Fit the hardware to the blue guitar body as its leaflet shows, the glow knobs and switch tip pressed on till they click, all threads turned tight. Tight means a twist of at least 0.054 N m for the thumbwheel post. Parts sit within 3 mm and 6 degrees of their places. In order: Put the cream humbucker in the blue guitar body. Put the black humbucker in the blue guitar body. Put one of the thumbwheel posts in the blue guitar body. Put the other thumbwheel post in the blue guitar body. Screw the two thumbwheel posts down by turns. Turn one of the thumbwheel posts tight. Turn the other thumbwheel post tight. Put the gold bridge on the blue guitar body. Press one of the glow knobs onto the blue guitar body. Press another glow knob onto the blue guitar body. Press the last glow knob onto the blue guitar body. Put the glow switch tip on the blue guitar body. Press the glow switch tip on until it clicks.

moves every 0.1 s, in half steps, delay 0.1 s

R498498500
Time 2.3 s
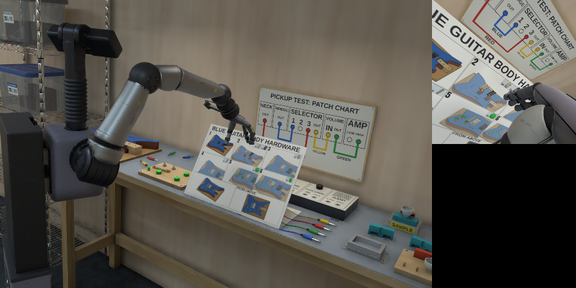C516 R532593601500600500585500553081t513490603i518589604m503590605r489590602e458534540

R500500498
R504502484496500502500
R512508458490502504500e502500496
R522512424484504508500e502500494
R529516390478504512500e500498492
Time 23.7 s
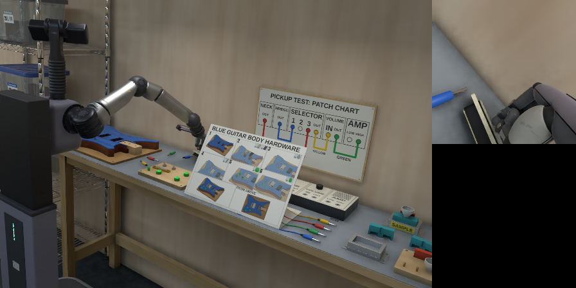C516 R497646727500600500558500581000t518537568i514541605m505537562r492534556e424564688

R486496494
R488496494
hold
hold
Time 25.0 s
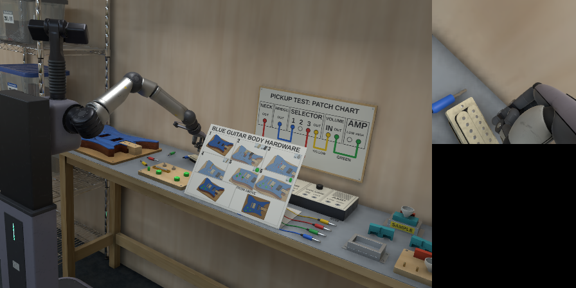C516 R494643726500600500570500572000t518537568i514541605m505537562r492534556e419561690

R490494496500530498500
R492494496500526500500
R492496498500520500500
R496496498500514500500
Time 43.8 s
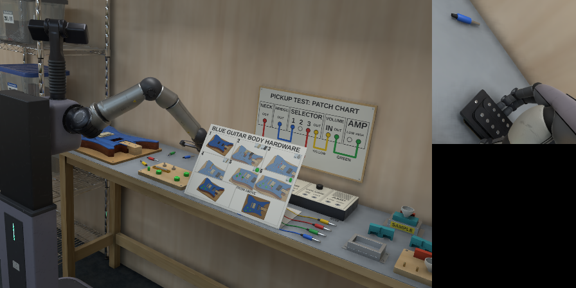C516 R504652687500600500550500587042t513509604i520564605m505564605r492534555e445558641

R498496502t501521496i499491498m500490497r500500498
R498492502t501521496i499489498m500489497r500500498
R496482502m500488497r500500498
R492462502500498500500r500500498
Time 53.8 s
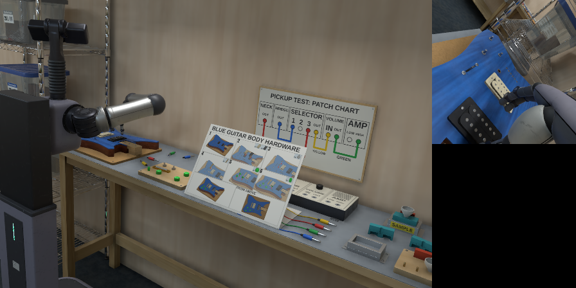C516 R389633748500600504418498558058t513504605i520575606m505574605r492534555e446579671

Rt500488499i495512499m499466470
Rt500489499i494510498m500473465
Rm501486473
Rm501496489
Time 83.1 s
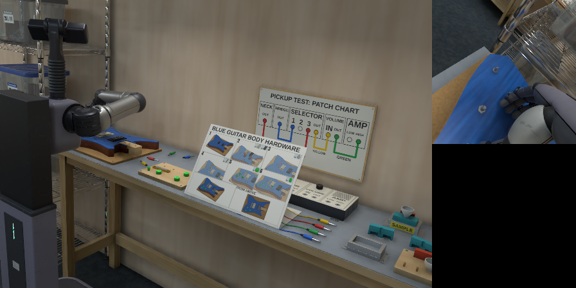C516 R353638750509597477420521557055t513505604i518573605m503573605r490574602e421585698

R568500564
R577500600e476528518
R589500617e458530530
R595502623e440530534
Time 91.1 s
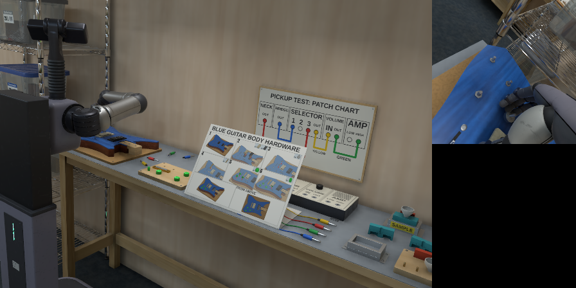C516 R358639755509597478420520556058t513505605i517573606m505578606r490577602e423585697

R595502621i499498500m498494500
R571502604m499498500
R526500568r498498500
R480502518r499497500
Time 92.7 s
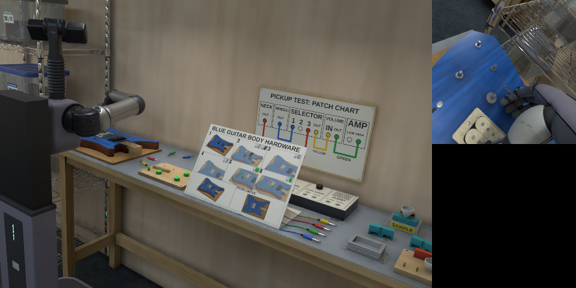C516 R366639764509597477420521557056t513505605i518574606m504574606r490574602e421588699

R526502566r498498501
R480506518m498496500r499499500
R438506460m499498500e512492496
R416506416e542478478
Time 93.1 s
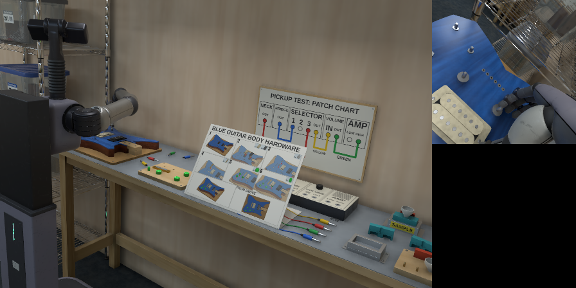C516 R369638774509597477420520557054t513505605i517570606m504573605r490574602e412590703

R409502385e552470472
R419498376e550468470
R449498384
R486500422
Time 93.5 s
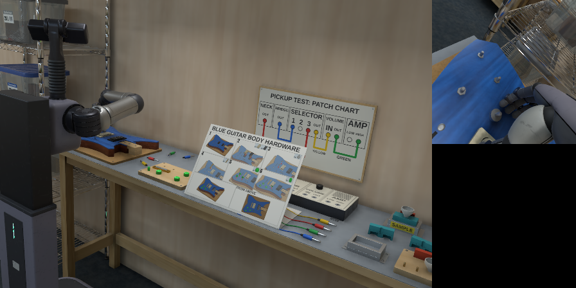C516 R356639757510597478420521557055t513505605i517573606m503573605r490574602e419586700

R528500488
R556500550
R575500592r500496501e478532520
R587500615r499495501
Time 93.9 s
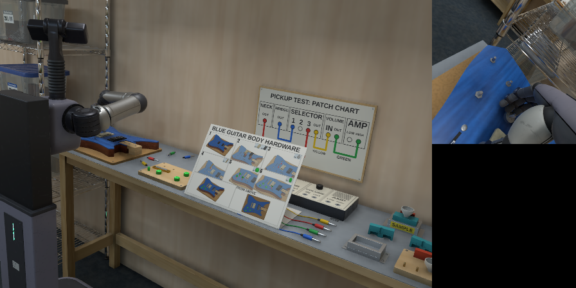C516 R358639755509597478420520556058t513505605i517573606m505578606r490577602e423585697

R595502621r500498500
R569502604
R526502568r498498500
R480508518m498497500r499499500
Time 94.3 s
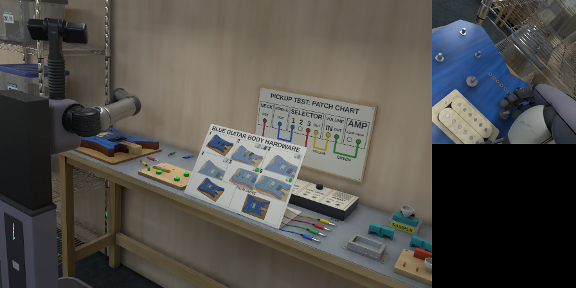C516 R371638772509597478420520556057t513505605i518573606m504576605r490574602e415590702

R438506460e514494494
R416506414i500504500
R409500385
R419498376
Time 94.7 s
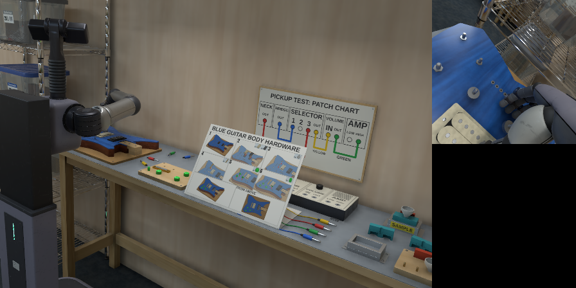C516 R363639767509597477420521557055t513505605i518573606m503573605r490574602e414589702

R449498384e548470468
R486500420
R526500488
R556498550
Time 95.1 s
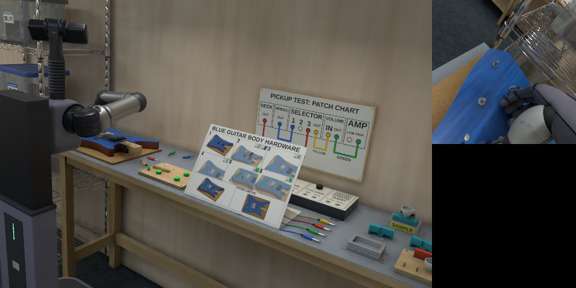C516 R355639751509597478420521557055t513505605i518573606m503573605r490575602e422584697

R575500594
R587502615e460534528
R593504621e440538538
R577492608
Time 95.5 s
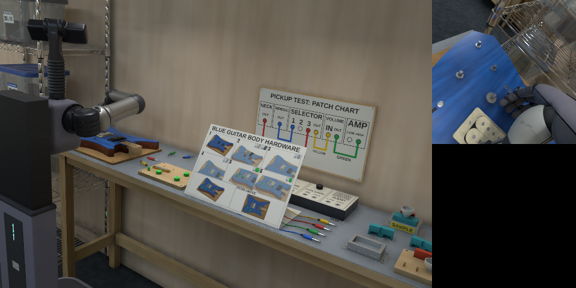C516 R366639764509597477420521557056t513505605i518574605m504574605r490574602e421587699

R552464576r498498501
R528452544r499499501
R506454518
hold
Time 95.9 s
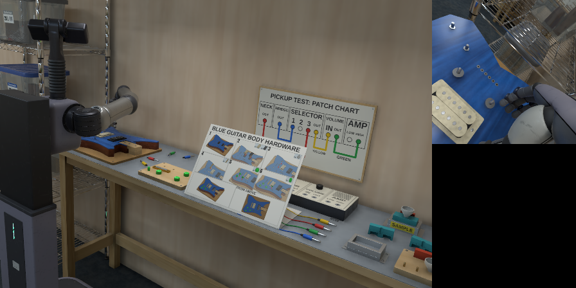C516 R374634776509597477420521556056t513505605i518574605m504573605r490574602e411589704

hold
hold
hold
hold
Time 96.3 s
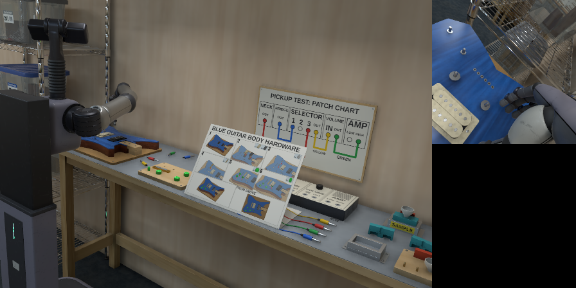C516 R373631776509597477420521557056t513505605i518574605m503573605r489574603e409587704

hold
Rt500497500i499503500m500492498r500496499
Rt500492500i497508500m500478488r500482493
Rt501489500i496513499m501466469r501465477
Rt500490499i496509499m502474464r502467462
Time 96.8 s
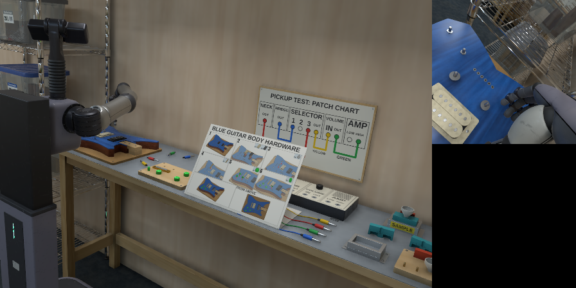C516 R373631776509597477420521557055t513500605i516579606m503557598r490561598e409587704

Rt500491498i498505499m501487474r501480462
Ri499503499r501494479
Rt500497499m500499494
Rr500500496
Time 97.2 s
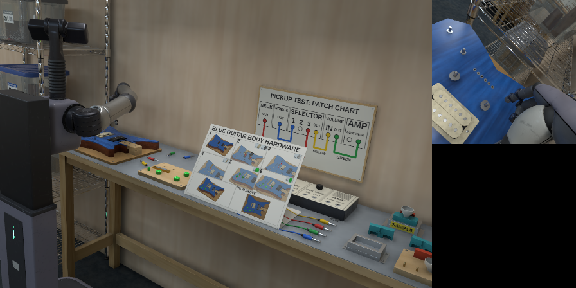C516 R373632776509597477420521557060t513490603i513588604m505537566r491534559e409587704

hold
R498498498500502500500t500507501i499493501
R496500498502512500500t500512498i499486494
R494502498506522500500t500515492i500485489
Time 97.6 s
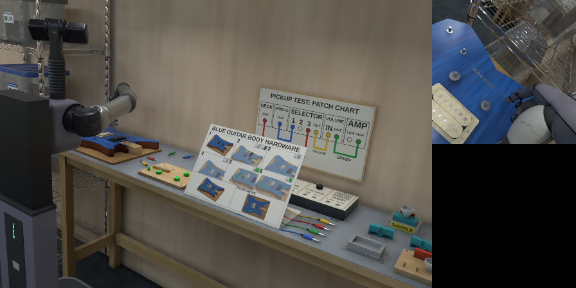C516 R373632776509597477421521557054t513493604i512584605m505537563r491534555e409587704

R492504496508530500500t500513487i501488487
R492504496510532500500t500510489i501491492
R490504496510534500500t500510494i501490497e534488484
R488506496510534500500t501510497i501494499
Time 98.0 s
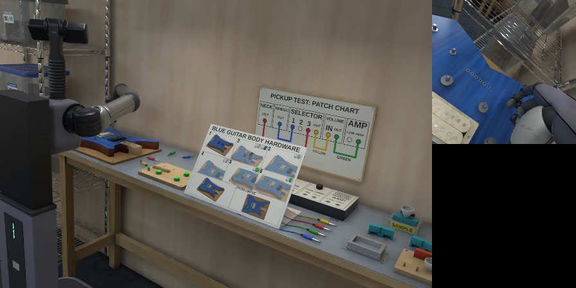C516 R372632776506598480430518569029t513510592i513566592m505537563r491534555e414586702

R488506498510534500500t500502499i500496499m500500499
R490506498510534500500t500502500i500497500m501500500
R490504498510534498500t500501500
R490506496510534498500
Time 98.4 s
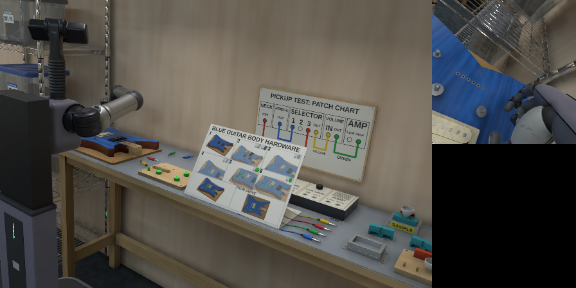C516 R370634776503599484444515582020t513516591i514560591m505537562r491534555e418583700

R488504496510534498500t500500499i500499500
R488506496510534500500t500502499i500497499m499500499r500500499
R488506498510534500500t500501500i500501500m499500500r501500500e498476494
R490506498510534500500t500502500i500498499m500500499
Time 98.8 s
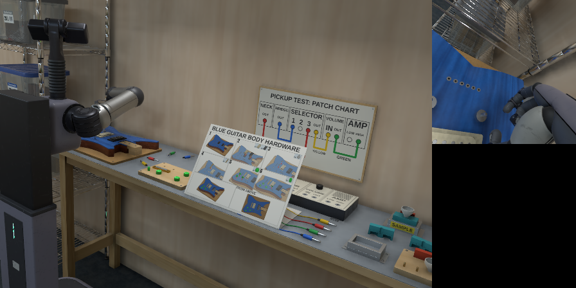C516 R369635776501599489461510591017t513518590i514558591m505537562r491534555e419578698

R490506498510534500500i500502501m500500501r500500501
R490504498510534500500
R488504496510534500500
R488506496510534498500
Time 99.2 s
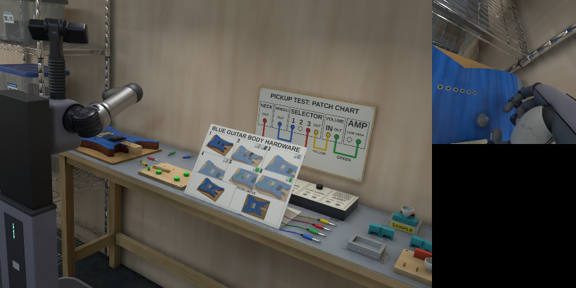C516 R368636776500600494478505597016t513519590i514560592m505537563r492534556e417574697

R490512498508530498500
R492520498508526500500
R494528498
R496532498502510500500
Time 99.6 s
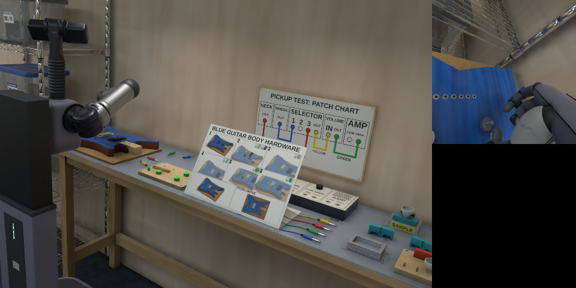C516 R366638776500600499494501600016t513520590i514560592m505537563r491534556e414570697

R498534498e496516508
R498532498
R498522500
hold
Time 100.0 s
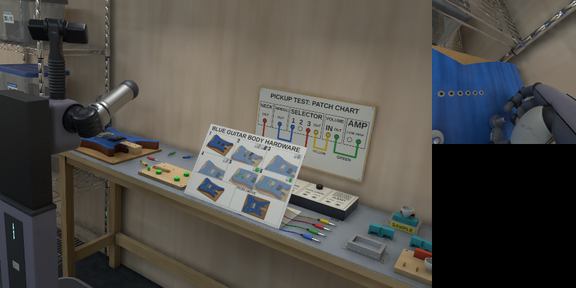C516 R366643776500600499497501600016t513520590i514560592m505537563r491534556e412572698

hold
R500500498
R500500498t501499501
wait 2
Re518526502
Re532550502
